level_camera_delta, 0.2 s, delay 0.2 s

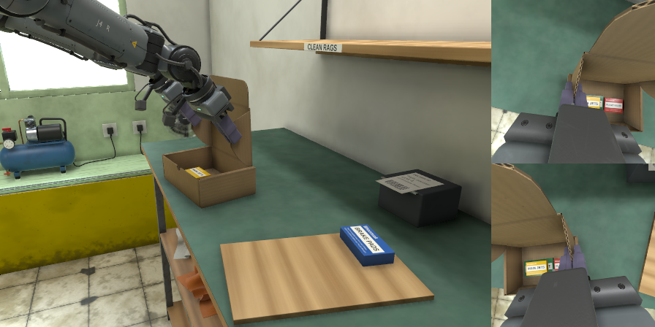R -33 221 840, 48 81 33, 57 0 -82, 6. L -145 222 1026, 52 81 28, 47 0 -88, 6. Base. Camera 378, 0 32 95, 100 1 0

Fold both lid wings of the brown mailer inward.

R481512501513523482494 L493512482509478480494
